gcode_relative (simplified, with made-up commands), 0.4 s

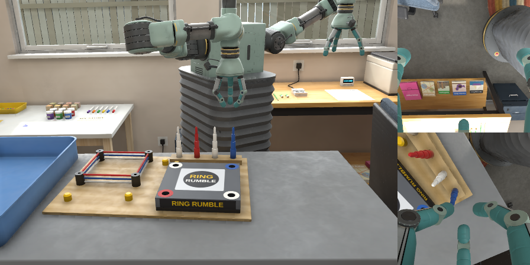R 367 -182 212, 0 0 -100, 7 100 1, 30, tips 0 -23 147, 20 11 147, -20 11 147. L 300 394 328, 0 -1 -100, 0 -100 1, 142, tips 0 82 147, 71 -41 147, -71 -41 147. Base. Camera 1346 -809 528, -83 43 -34, 47 88 -2

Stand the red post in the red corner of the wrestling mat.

T1 G91 G1 X-13.0 Y-43.0 Z-15.7 A-0.4 B-0.1 C-1.1 S30.3
